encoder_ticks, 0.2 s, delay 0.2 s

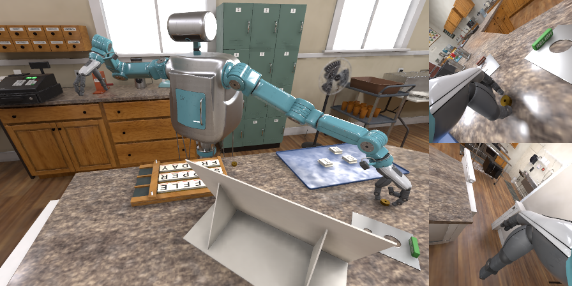R joints 68 72 -29 125 76 -97 42, 421 -342 315, 0 0 -100, 100 0 0, 96, tips 15 -12 123, 21 106 124, 4 106 125. L joints -27 57 62 44 40 -51 22, 80 879 20, 0 0 -100, -5 -100 0, 19, tips 15 -23 124, 15 -70 125, 6 -44 74. Torso joints 369. Base. Camera 864 675 542, -72 -51 -48, -57 82 -1
2817,2873,1715,3471,2909,945,2530,96,15,-12,123,21,106,124,4,106,125,1738,2699,2751,2548,2507,1466,2302,19,15,-23,124,15,-70,125,6,-44,74,369,0,0,2048

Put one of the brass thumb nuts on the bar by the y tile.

2816,2873,1715,3472,2909,946,2530,96,15,-12,123,21,106,124,4,106,125,1727,2706,2726,2536,2535,1486,2310,10,15,-29,124,15,-63,125,6,-44,74,369,0,0,2048
